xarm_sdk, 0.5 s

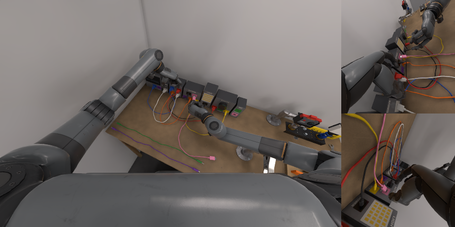R 537 -160 930, 92 -26 -29, 25 97 -6, 12, tips 25 24 124, 26 72 125, 6 35 76, -12 33 68. L 633 -6 971, -3 -5 -100, -9 99 -4, 25, tips 18 -18 107, 27 -75 109, 6 -44 75, -13 -40 67. Base. Head 0 58. Camera 119 0 1487, 53 0 -85, 0 -100 0
right.set_servo_cartesian([536.9, -159.5, 929.8, -168.2, 73.0, 176.6])
right.set_gripper_position(110)
right.move_thumb(24.7, 24.4, 123.8)
right.move_index(25.8, 71.9, 124.6)
right.move_middle(5.6, 34.7, 76.4)
right.move_ring(-12.4, 33.2, 67.8)
left.set_servo_cartesian([632.6, -6.4, 971.4, -177.4, -2.0, -174.9])
left.set_gripper_position(222)
left.move_thumb(17.7, -17.6, 107.2)
left.move_index(26.5, -74.7, 108.9)
left.move_middle(5.6, -43.7, 74.7)
left.move_ring(-13.1, -40.4, 66.8)
base.move(0.0, 0.0, 0.0)
head.move(-0.1, 58.1)

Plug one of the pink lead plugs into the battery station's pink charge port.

right.set_servo_cartesian([584.6, -155.4, 892.6, -131.1, 74.5, 215.6])
right.set_gripper_position(106)
right.move_thumb(24.4, 24.8, 123.8)
right.move_index(25.3, 71.7, 124.2)
right.move_middle(5.6, 35.3, 76.0)
right.move_ring(-12.6, 33.5, 67.1)
left.set_gripper_position(223)
left.move_thumb(17.5, -17.4, 107.4)
left.move_index(26.9, -75.0, 108.9)
left.move_middle(5.6, -44.1, 74.3)
left.move_ring(-13.3, -40.3, 66.2)
